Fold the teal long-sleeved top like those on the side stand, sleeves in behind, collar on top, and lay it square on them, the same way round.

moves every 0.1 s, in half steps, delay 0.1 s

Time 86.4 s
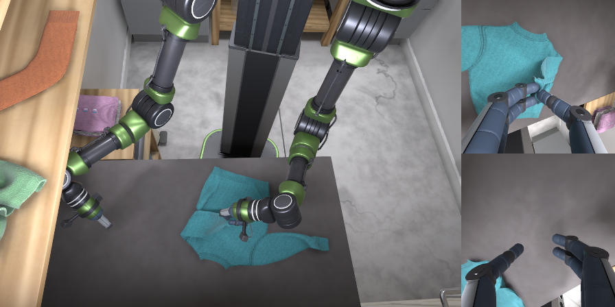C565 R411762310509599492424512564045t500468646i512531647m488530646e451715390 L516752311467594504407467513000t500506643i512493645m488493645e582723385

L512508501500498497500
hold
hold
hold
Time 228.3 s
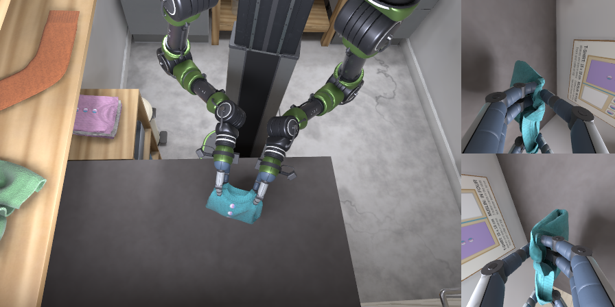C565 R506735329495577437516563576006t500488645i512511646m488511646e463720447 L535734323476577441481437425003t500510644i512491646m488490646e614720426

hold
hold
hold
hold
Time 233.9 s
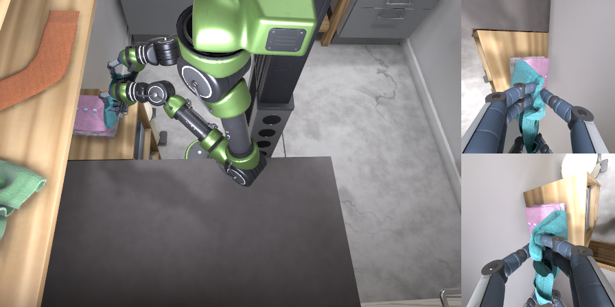C565 R411735433437577493577563498005t500489644i512511646m488511646e519720497 L409734403437577513423437505003t500510644i512491646m488490646e525720344

hold
hold
hold
hold
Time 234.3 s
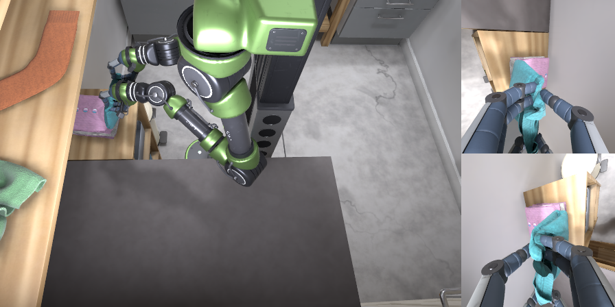C565 R411735433437577493577563498005t500489644i512511646m488511646e519720497 L410734403437577513423437505003t500510644i512491646m488490646e526719344

hold
hold
hold
hold
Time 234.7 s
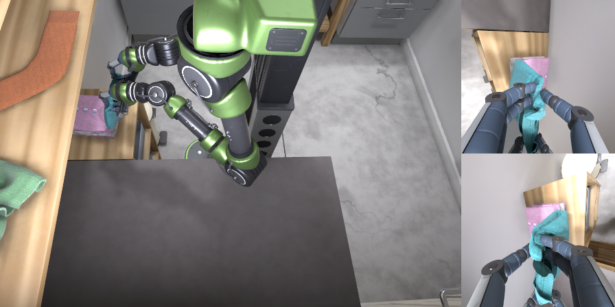C565 R411735433437577493577563498005t500489644i512511646m488511646e518720497 L410734403437577513423437505003t500510644i512491646m488490646e526719344

hold
hold
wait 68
R493498502 L493498502
R483496505 L483496505500498500500
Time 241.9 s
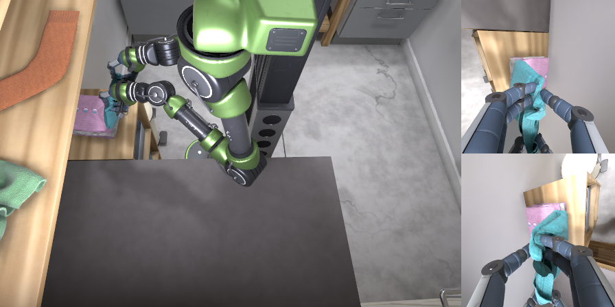C565 R411735433437577493577563498005t500489644i512511646m488511646e518720497 L410734403437577513423437505003t500510644i512491646m488490646e526719344

R468494508500498500500 L471494508
R457492509 L463492509
R446492511 L451492510500498500500
R440492511500498500500 L444492512500496500500
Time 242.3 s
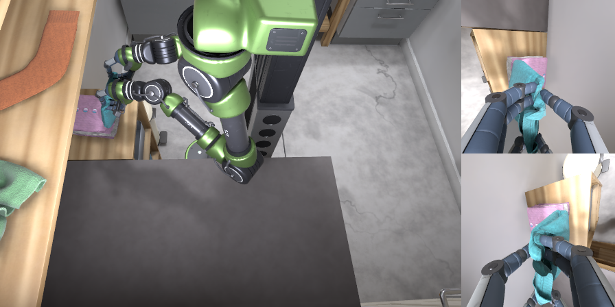C565 R407734434437577493578563498005t500489644i512511646m488511646e518721494 L406734404437577512423437504003t500510644i512491646m488490646e523721347

R433492511499496502500 L437494512
R430494511 L433494511
R427494511 L431496510500498500500
R427496509 L430496508
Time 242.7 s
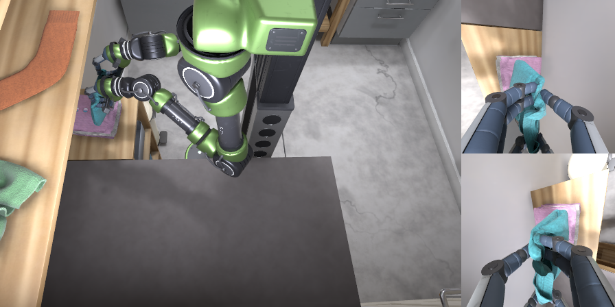C565 R397733435437577492578563499005t500489644i512511646m488511646e515723487 L397733406437577511423437503003t500510644i512491646m488490646e515724354

R427498506 L429498506
R425500505 L428500504
R426502503 L428502501
R426504503 L428504501
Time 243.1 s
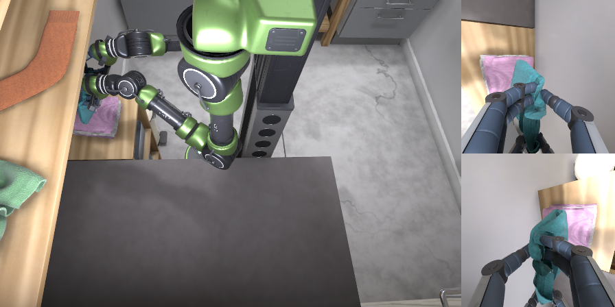C565 R385733436437577491577563500005t500489644i512511646m488511646e507725480 L385733407437577511422437502003t500510644i512491646m488490646e506725360

R430506501 L429508500
R433510501 L433510501
R440516501 L440516501
R449520500 L449520500
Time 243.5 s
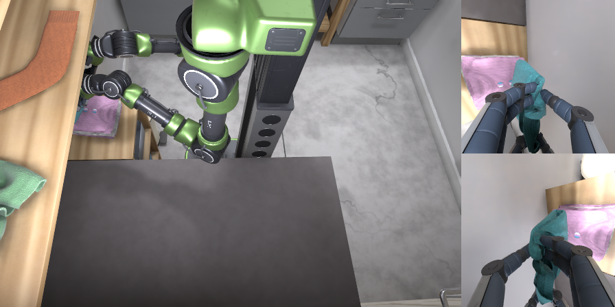C565 R372735437437577491577563500005t500489644i512511646m488511646e497725475 L372735407438577511422437502003t500510644i512491646m488490646e496725366

R460522502 L460522502
R470520502 L470520499
L482514501
R493506499
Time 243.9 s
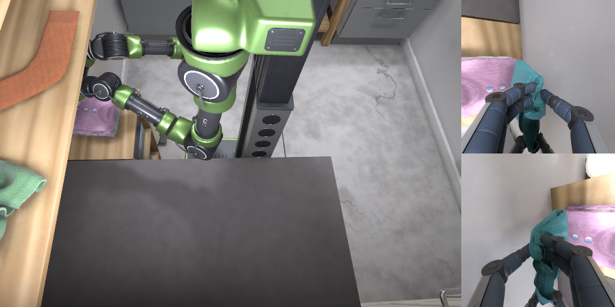C565 R366738437437577491577563500005t500489644i512511646m488511646e493725473 L366738407437577511422437502003t500510644i512491646m488490646e492725367

hold
hold
L503498500
hold
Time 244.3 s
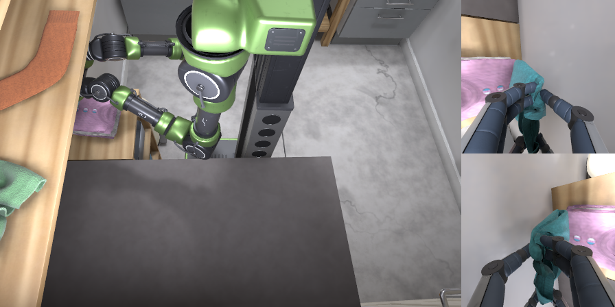C565 R365739437437577491577563500005t500489644i512511646m488511646e492725473 L365739407437577511423437502003t500510644i512491646m488490646e491725368

hold
hold
hold
L504496501
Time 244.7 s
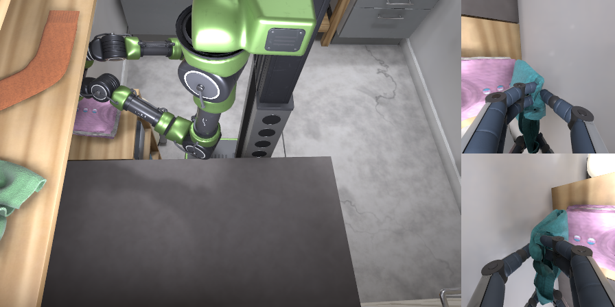C565 R365739437437577491577563500005t500489644i512511646m488511646e492725473 L365739407437577511423437502003t500510644i512491646m488490646e491725368

hold
hold
L503498500
hold
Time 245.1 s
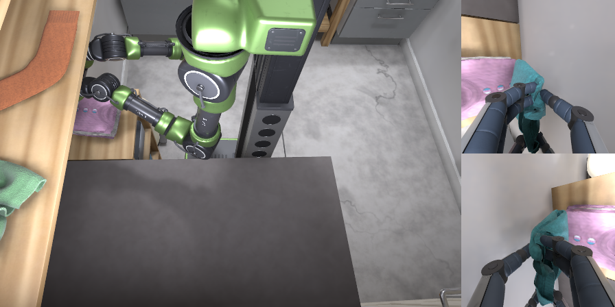C565 R365739437437577491577564500005t500489644i512511646m488511646e492725473 L365739407437577511423437502003t500510644i512491646m488490646e491725368

hold
hold
hold
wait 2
R503504500 L503504500
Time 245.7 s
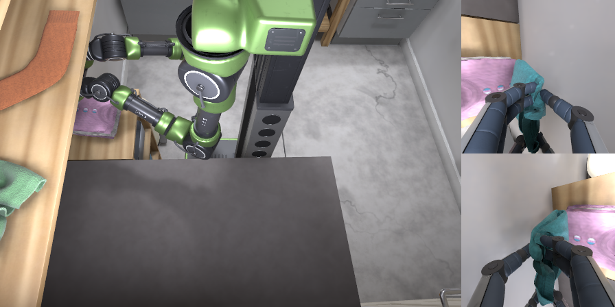C565 R365739437437577491577563500005t500489644i512511646m488511646e492725473 L365739407437577511423437502003t500510644i512491646m488490646e491725368

R504508501 L504508501
R506514502 L507514501
R509518502 L509518502
R512522501 L512520501
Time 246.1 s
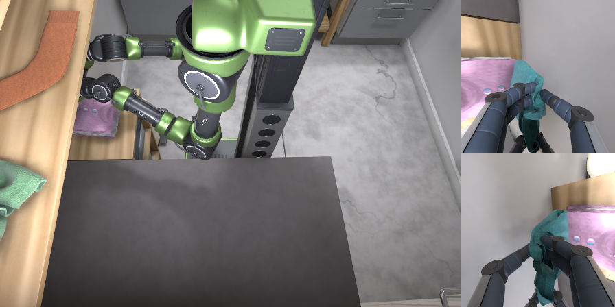C565 R365740437437577491577564500005t500489644i512511646m488511646e493725473 L365740407437577511423437502003t500510644i512491646m488490646e492725367

R516522502 L516522502
R522522502 L522522502
R527522501501500498500 L527522501
R534522499 L534522499
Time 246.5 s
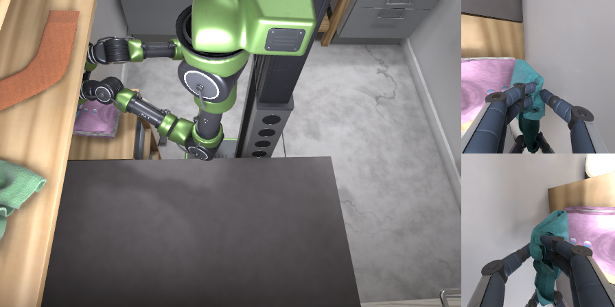C565 R367743437437577492577564500005t500489644i512511646m488511646e495725474 L367743408437577511423437502003t500510644i512491646m488490646e494725367

R538520497 L537520498500500497500
R540522498500500497500 L540522498
R540520498 L540520498500500497500
R538524500500500497500 L540524498500500497500
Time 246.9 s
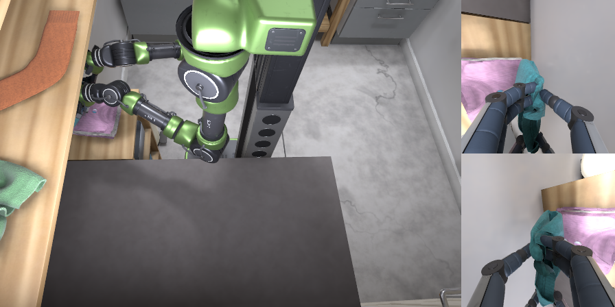C565 R373747437438578492578563500005t500489644i512511646m488511646e501725476 L373747407438578511422438502003t500510644i512491646m488490646e499725364

R537524498500500497500 L537526498
R536528500500498497500 L534526499500500497500
R534528499500498497500 L534528499501500496500
R531530499501498496500 L533528500
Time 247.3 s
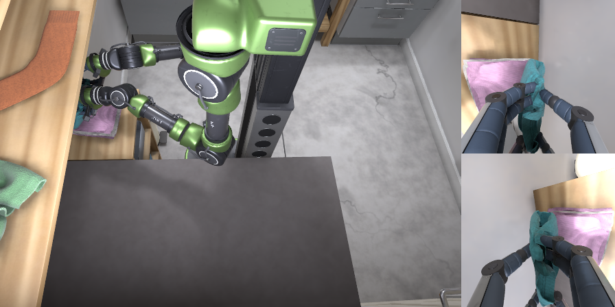C565 R378751437439579492579562500005t500489644i512511646m488511646e504725478 L378751407439579511421439502003t500510644i512491646m488490646e503725362

R531530499499500494500 L531532499499502494500
R528532499499500494500 L530532501499502494500
R528532499499500494500 L527534498499502494500
R526536500499500494500 L526534500499500494500
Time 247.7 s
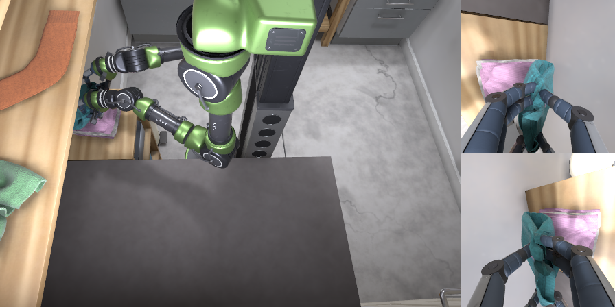C565 R382756437441580491580560500005t500489644i512511646m488511646e507725480 L382756407441580511420441503003t500510644i512491646m488490646e506725361

R524536499501500493500 L524536499501500493500
R521536499501498493500 L521536499501500493500
R518536499501498493500 L518536499501502493500
R516534500499498494500 L516534500499502494500
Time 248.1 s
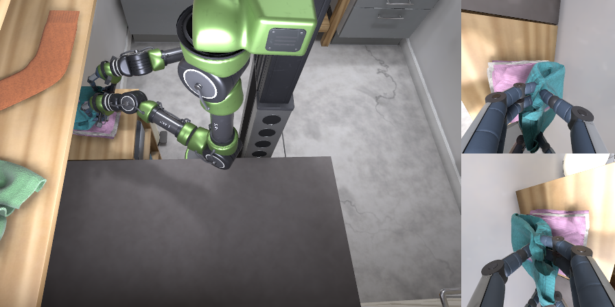C565 R386761437443582491582557500005t500489644i512511646m488511646e509724481 L386761407444582511418443503002t500510644i512491646m488490646e508725360

R513532500499500494500 L513532500499500494500
R510528500499500494500 L511528499499500494500
R510524500499500494500 L508524499
R507522501 L507520501501500496500
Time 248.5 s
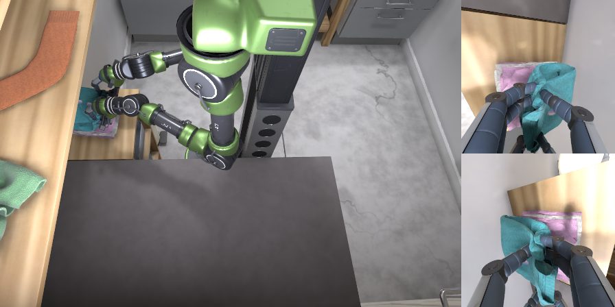C565 R388767437446584491584554501005t500489644i512511646m488511646e510724481 L388767407447584511416446503002t500510644i512491646m488490646e508725359

R506516499500500497500 L506516499
R503510500 L504510501500500497500
L503506500
R503502500
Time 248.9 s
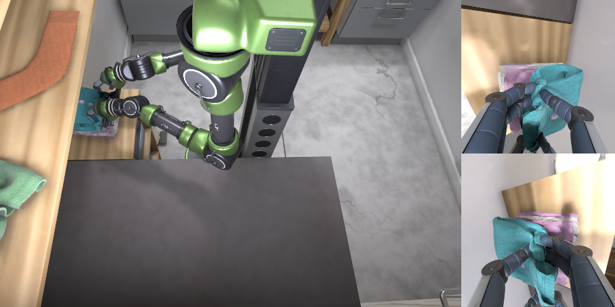C565 R388770437448585490585552501005t500489644i512511646m488511646e509724481 L389770407448585511415448503002t500510644i512491646m488490646e508725359

hold
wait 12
R503502500501500498500 L504502501
R504506501 L506504499501500498500
R507510501500500497500 L507510501
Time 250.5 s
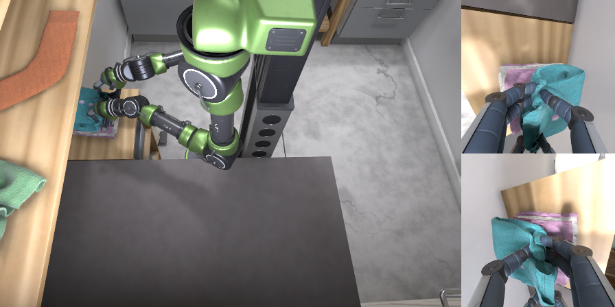C565 R389770437448585490585552501005t500489644i512511646m488511646e509724481 L389770407449585511415448504002t500510644i512491646m488490646e508725359

R509512502500500497500 L510512500500502497500
R510514500 L510514500
R510516500 L510514500
R508516499 L507514501
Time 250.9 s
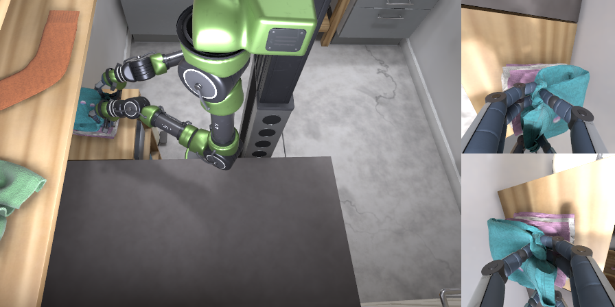C565 R390772437449586491586551501005t500489644i512511646m488511646e510724481 L390772407450586511414449504002t500510644i512491646m488490646e509725359

R507514501t500503499i500497499m500497499 L507512501
Rt500504498m500496499
Rt500506498i500497499m500495499 Lm500503499
Rt500507497i500496499m500495498 L503506500t500496499i500502500m500504499
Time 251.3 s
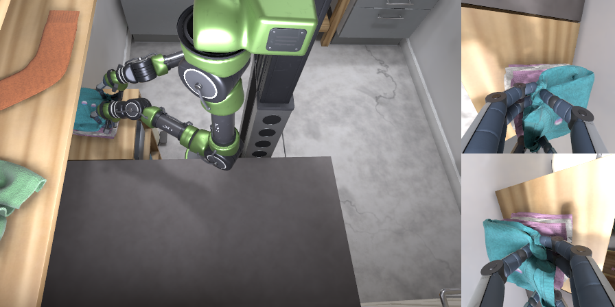C565 R390773437449585490586551501005t500488644i512509645m488510646e510724481 L391773407450586511414449504002t500510644i512491645m488490646e509725359

Rt500508497i500496499m500494498 Lt500495498i500503499m500504499
Rt500509497 Lt500494498i500503499m500505499
Lt500492497i500504498m500506498
Li500505498
R503506500500500497500t500507498i500497499m500496498 L503504500t500493497i500504499m500505498
R504506501501498496500t500503499i500501500m500500499 L504502498501500496500t500498499i500499500m500500499
R507504501501498493500t500494501i500509501m500508501 L506502499501500493500t500508501i500490502m500492501
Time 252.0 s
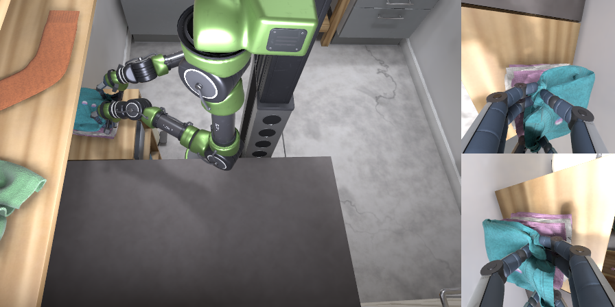C565 R390773437449586490586551501004t500488644i512509645m488509646e510724481 L391774407450586512414449504001t500510644i512493645m488491646e509725359

R507502501500498490500t500492501i500511501m500510501 L508500499500500490500t500510501i500488501m500489501
R510502500500500487500t500490501i500513502m500511501 L511498499499500489500t500510501i500487501m500488501
R513502500498500486500t500492501i500513503m500512502 L514500498498500486500t500508501i500486502m500487502
R517502501500500484500t500493501i500515503m500513502 L517500498500502484500i500485503m500487502
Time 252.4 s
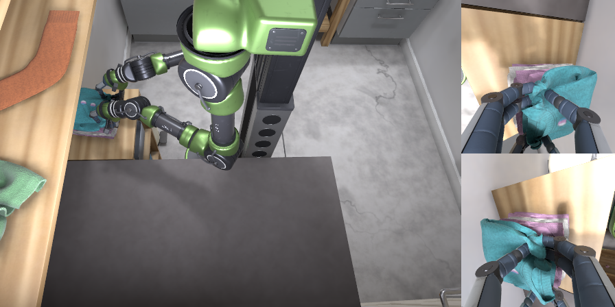C565 R391773437453588490588547502017t500480645i512513644m488514645e510724481 L392773407454588512412453504017t500520645i512487644m488486645e509725359

R523502500499498482500t500495501i500515503m500513502 L521502499499502482500t500502500i500485503m500488502
R524504501501498483500i500516503m500513502 L524502499500502484500i500485503m500488502
R520506500t500498500i500516503m500512502 L518504499500502487500i500485503m500489502
Rt500499500i500516504m500511502 Li500486503m500490502
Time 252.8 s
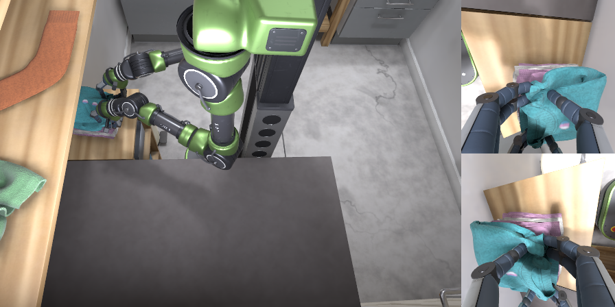C565 R394772437461591489592540502027t500475646i512517644m488520645e510724481 L394772407461591512408460505025t500523645i512481645m488479646e508725359

Rt500503499i500505502m500502501 Li500486503
Rt500508498i500499501m500496500 Lt500499500i500491503m500494501
Rt500512497i500495500m500492499 Lt500495499i500499501m500502500
Rt500511497 Lt500491497i500504500m500506499
